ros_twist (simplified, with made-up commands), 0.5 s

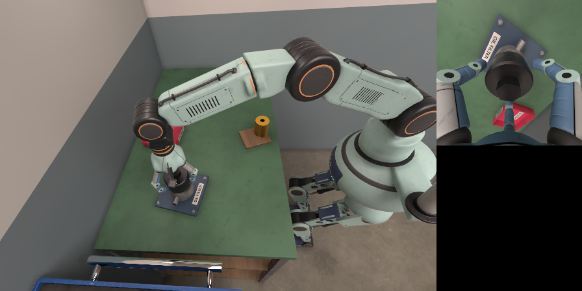R 598 236 108, -1 1 -100, 100 -3 -1, 88, tips 0 -52 146, 45 26 146, -45 26 146. Base. Camera 371 524 671, 17 -60 -78, -98 -19 -6

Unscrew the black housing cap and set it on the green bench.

twist: {linear: {x: 0.000, y: 0.000, z: 0.001}, angular: {x: -0.01, y: 0.01, z: -1.97}}
gripper: {position: 0.088}
thumb: {thumb_x: 0.000, thumb_y: 0.000, thumb_z: 0.000}
index: {index_x: 0.000, index_y: 0.000, index_z: 0.000}
middle: {middle_x: 0.000, middle_y: 0.000, middle_z: 0.000}
cmd_vel: {linear: {x: 0.000, y: 0.000}, angular: {z: 0.000}}
